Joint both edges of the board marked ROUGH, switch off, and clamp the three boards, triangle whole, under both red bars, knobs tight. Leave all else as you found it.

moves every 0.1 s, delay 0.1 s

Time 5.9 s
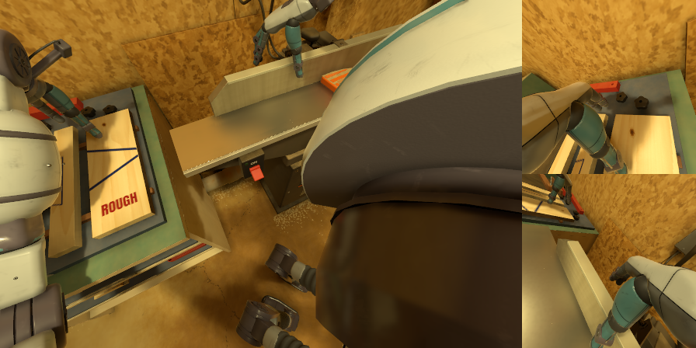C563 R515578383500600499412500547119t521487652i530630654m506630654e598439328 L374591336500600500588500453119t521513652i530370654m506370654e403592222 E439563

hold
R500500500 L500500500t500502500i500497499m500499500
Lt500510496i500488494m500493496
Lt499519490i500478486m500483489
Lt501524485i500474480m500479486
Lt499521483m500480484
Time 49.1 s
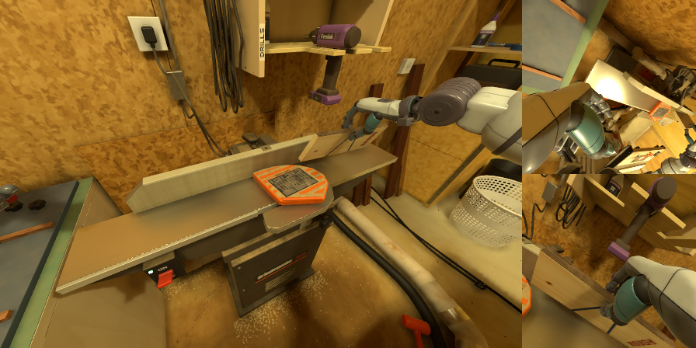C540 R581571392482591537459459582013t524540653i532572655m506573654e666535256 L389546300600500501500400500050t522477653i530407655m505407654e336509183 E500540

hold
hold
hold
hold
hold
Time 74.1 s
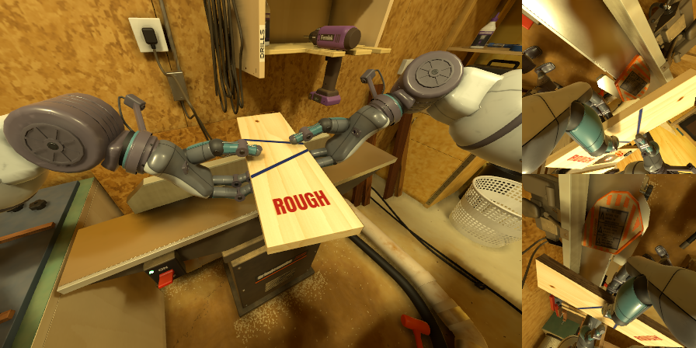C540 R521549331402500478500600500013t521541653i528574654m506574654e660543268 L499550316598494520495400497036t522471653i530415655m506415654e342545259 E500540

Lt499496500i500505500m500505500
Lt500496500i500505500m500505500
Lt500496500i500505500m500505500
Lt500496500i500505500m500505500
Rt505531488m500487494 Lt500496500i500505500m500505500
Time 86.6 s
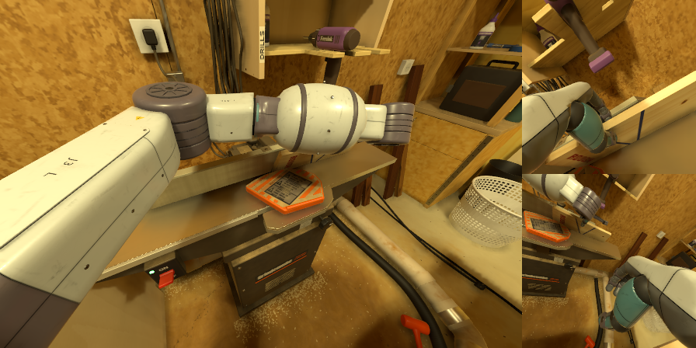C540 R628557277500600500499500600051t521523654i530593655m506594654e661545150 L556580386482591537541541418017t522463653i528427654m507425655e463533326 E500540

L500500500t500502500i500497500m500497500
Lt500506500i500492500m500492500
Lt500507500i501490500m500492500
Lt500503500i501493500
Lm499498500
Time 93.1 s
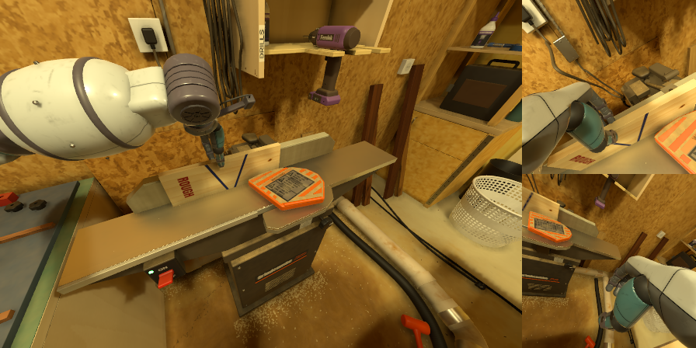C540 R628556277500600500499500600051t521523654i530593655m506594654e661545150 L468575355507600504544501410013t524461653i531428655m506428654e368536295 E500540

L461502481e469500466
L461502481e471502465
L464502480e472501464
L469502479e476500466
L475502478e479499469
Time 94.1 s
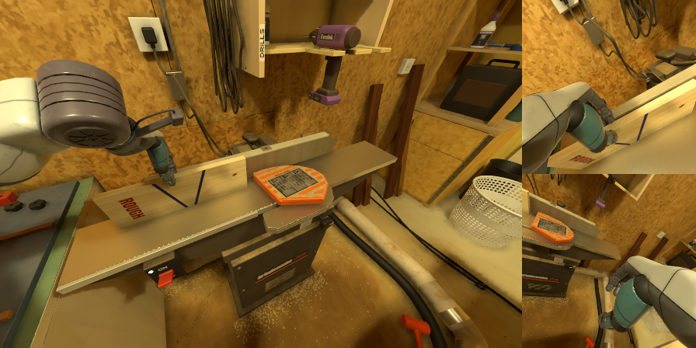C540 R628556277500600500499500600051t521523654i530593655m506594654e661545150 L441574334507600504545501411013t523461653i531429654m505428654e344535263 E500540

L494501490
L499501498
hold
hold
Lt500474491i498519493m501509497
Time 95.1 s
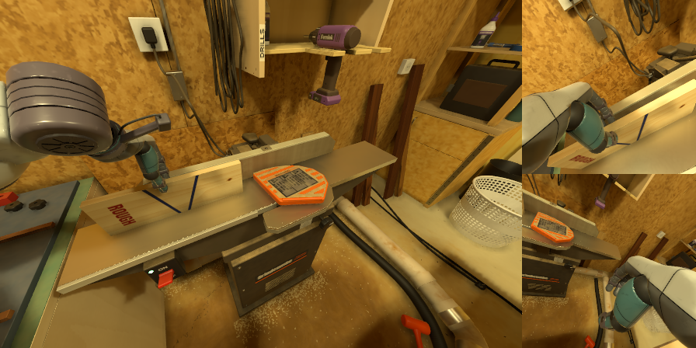C540 R628556277500600500499500600051t521523654i530593655m506594654e661545150 L439574330507600503545500411017t523464653i532427655m505426654e342536258 E500540

Lt500502500i500498500m500497500
Lt500506500i499492500m500492500
Lt499506500i499489499m500491500
Lt499503500i498493499m500494500
Lt499499500i499497500
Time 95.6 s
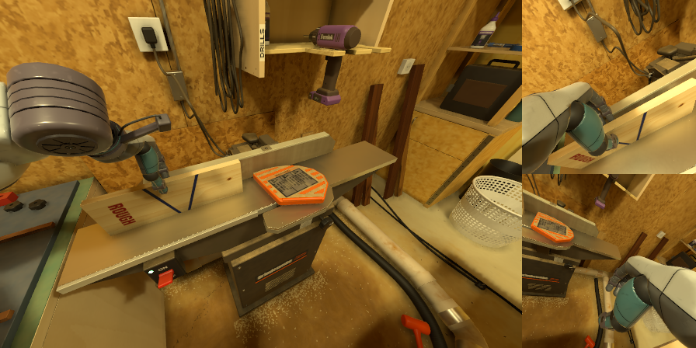C540 R628555277500600500499500600051t521523654i530593655m506594654e661545150 L439575330507600503545500410031t522469653i531418654m505418654e342536258 E500540

hold
hold
L501503500499500502500i500501500
L502506500498500504500
L503509500498500505500
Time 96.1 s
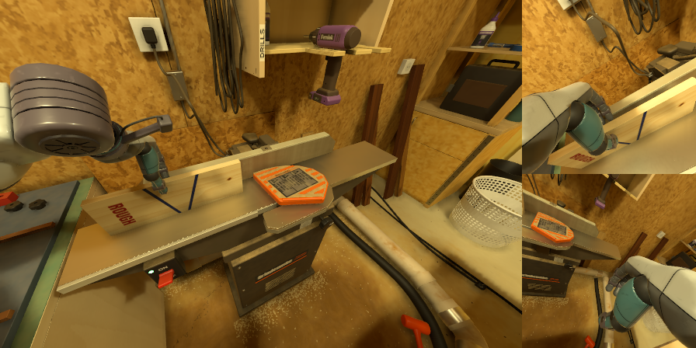C540 R628555277500600500499500600051t521523654i530593655m506594654e661545151 L439575330505600503545500410030t521467653i530417654m505417654e342536258 E500540

L503509501498501504500
L502506500
L500502500499500501500
hold
L500500500
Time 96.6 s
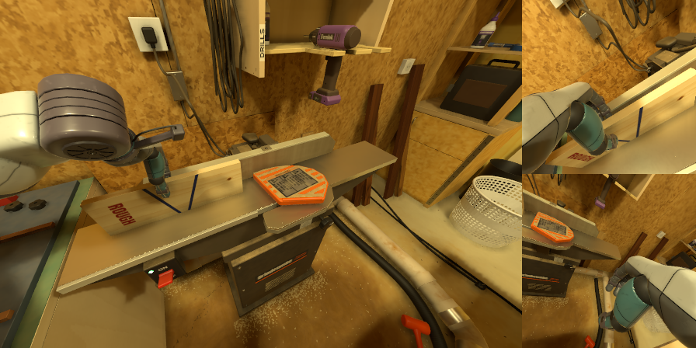C540 R628555277500600500499500600051t521523654i530593655m506594654e661545150 L439578330500600500544500410030t521467653i530417654m505417654e344536263 E500540

hold
hold
hold
L499501500
hold
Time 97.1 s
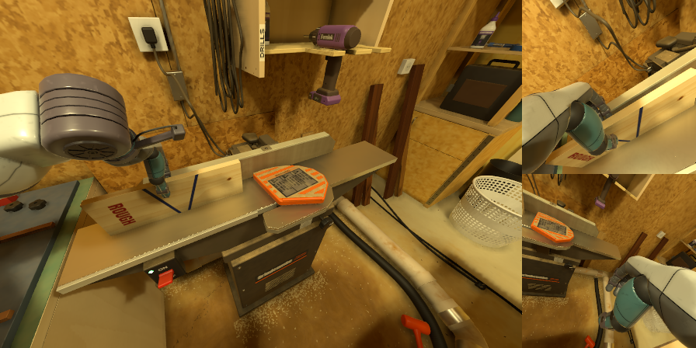C540 R628556277500600500499500600051t521523654i530593655m506594654e661545150 L439578330500600500544500410030t521467653i530417654m505417654e344536263 E500540

hold
hold
Lt500498500i500502500m501502500
Lt500496500i500504500m501504500
Lt500496500i500504500
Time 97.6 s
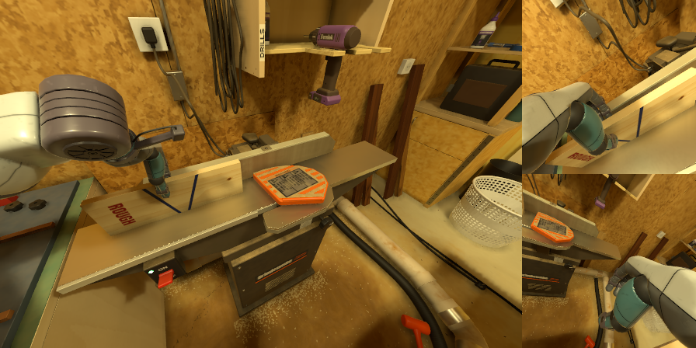C540 R628556277500600500499500600051t521523654i530593655m506594654e661545150 L439578330500600500544500410028t521467653i530418654m506418654e344537263 E500540

Lt500496500i500504500m500504500
Lt500497500i500504500m500504500
Lt500497500i500505500
Lt500497500i500505500m500504500
Lt500501500i499500500m500504500
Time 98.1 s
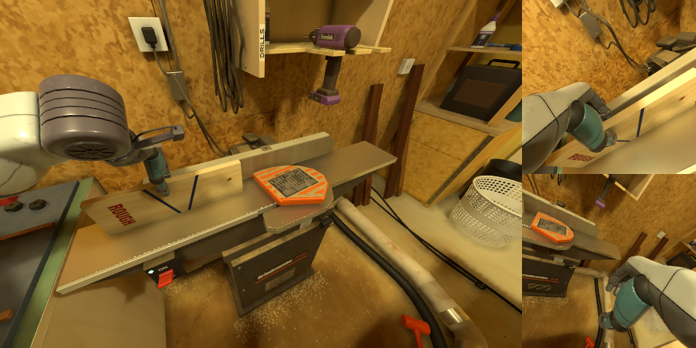C540 R628556277500600500499500600051t521523654i530593655m506594654e661545150 L439578330500600500544500410018t522462653i530424655m506424654e344537263 E500540

Lt500498499i500502499m499500500
Lt501484495i500510496m500503498
Lt503471490i500518493m500506496
Lt504466487i499522491m501510495
hold
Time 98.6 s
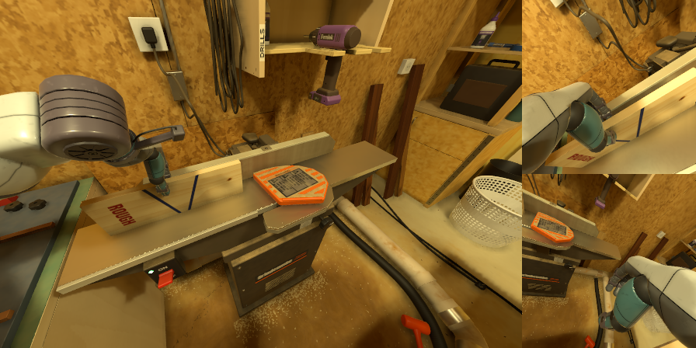C540 R628555277500600500499500600051t521523654i530593655m506594654e661545150 L439578330500600500544500410014t522459652i530426654m506425653e344537262 E500540

Lt503469488
Lm500510496
hold
hold
L500496500
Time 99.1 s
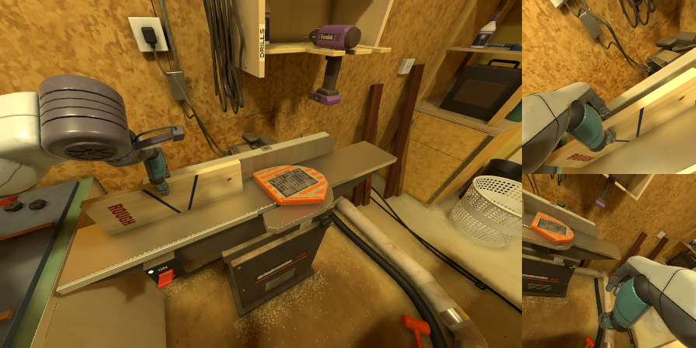C540 R628556277500600500499500600051t521523654i530593655m506594654e661545150 L439578330500600500544500410013t521459652i529426654m505425654e344537262 E500540

L501492499
L502484498e501491502
L502476496e503487503
L503466494e502484503
L503460492e503485504
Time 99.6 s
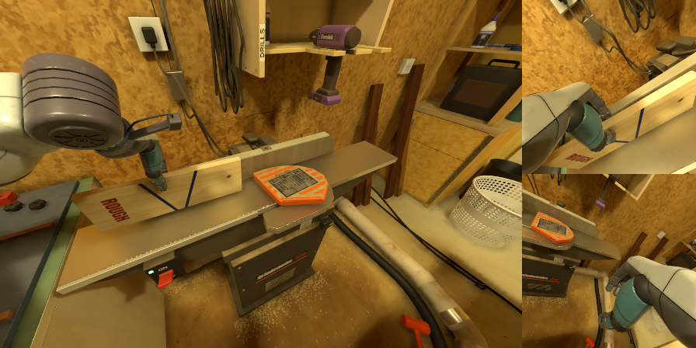C540 R628556277500600500499500600051t521523654i530593655m506594654e661545150 L440570329500600500544500410013t521459652i529426654m505425654e345532263 E500540

L504459491497498495500e503483502
L504462490493495490500
L502466489489490483500
L501469489486487477500
L501475488483486473500
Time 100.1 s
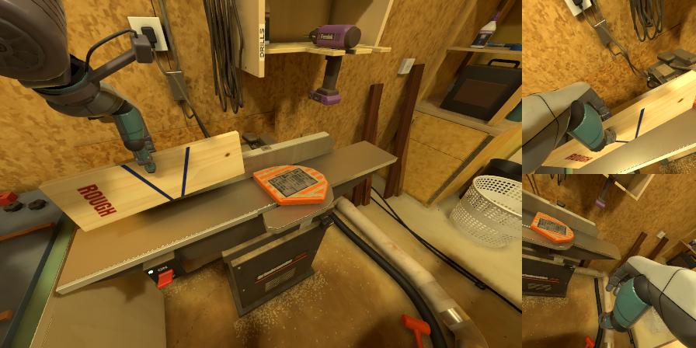C540 R628555277500600500499500600051t521523654i530593655m506594654e661545150 L442552323521597489552479417013t521459652i529426654m505425653e344527261 E500540

L501480486483485472500
L501488486483485473500
L501495487483485473500e485508467
L501502489483486472500
L500505489483485472500
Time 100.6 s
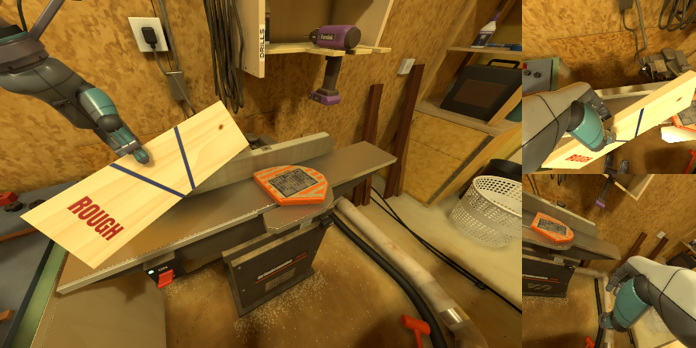C540 R628556277500600500499500600051t521523654i530593655m506594654e661545150 L445546317562575476551438440013t521459652i529425654m505425653e339530251 E500540

L500510489482485472500
L501512488483485472500
L502514488483485472500
L502515487483485472500
L502516487483485473500
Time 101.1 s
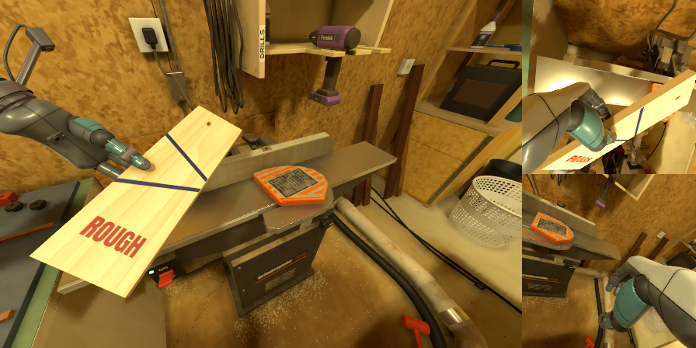C540 R628556277500600500499500600051t521523654i530593655m506594654e661545150 L448550311593531480525407473013t522459653i529425654m505426653e333536230 E500540

L502516487484486474500
L503514488487487478500
L502511490489490482500
L502507493492493487500
L501505496495495491500
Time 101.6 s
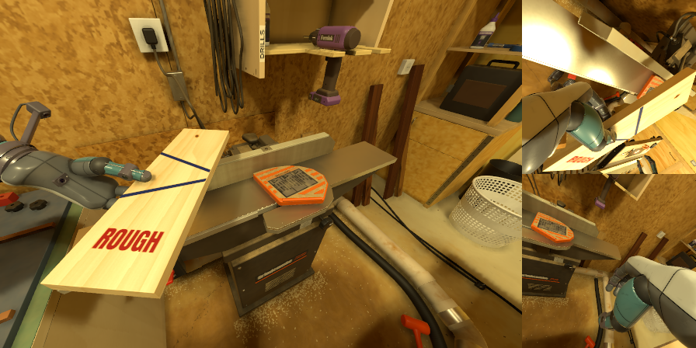C540 R628556277500600500499500600051t521523654i530593655m506594654e661545150 L450555306600492498492400497013t522459653i529425654m505426653e331536210 E500540

hold
hold
hold
hold
B500501500
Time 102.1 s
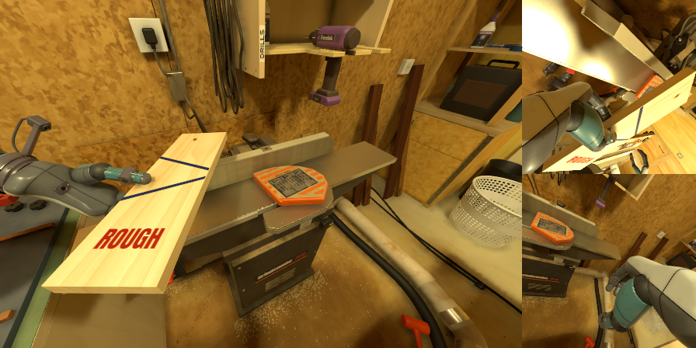C540 R628556277500600500499500600051t521523654i530593655m506594654e661545150 L450556306599487501487401500013t522459653i529425654m505426653e330535206 E500540

B499503501
B499505503
B498508504
B497511505
Lt502469488i501523491 B496514506
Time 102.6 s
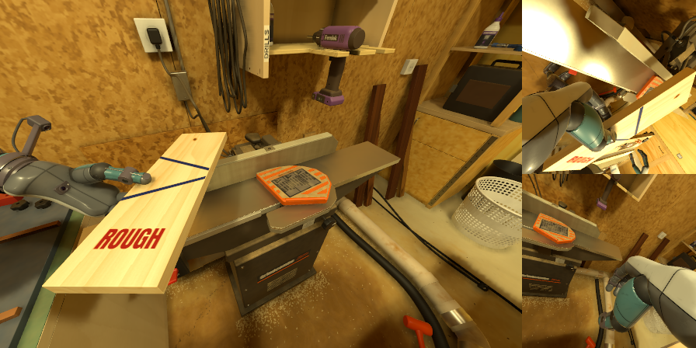C540 R628556277500600500499500600051t521523654i530593655m506594654e661545150 L450556306599487501487401500013t522459653i529425654m505426653e330535206 E500540

B496516507
B496518508
B495520509
L500500500500500499500 B495523511
B494525512
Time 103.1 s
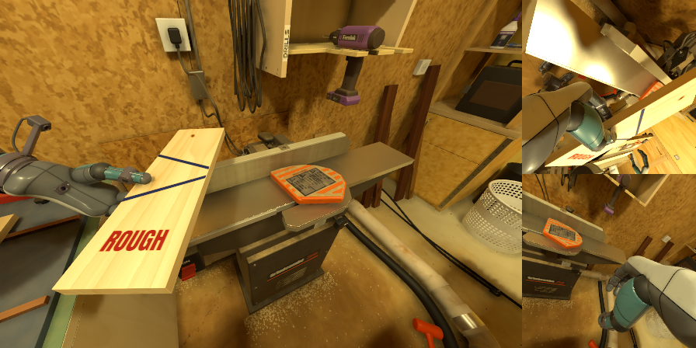C540 R628556277500600500499500600051t521523654i530593655m506594654e662545150 L450556306599487501487401500013t522459653i531426654m506426653e331535207 E500540

B493527513
L499499500 B492529513
B492531514
B492533515
B492534516
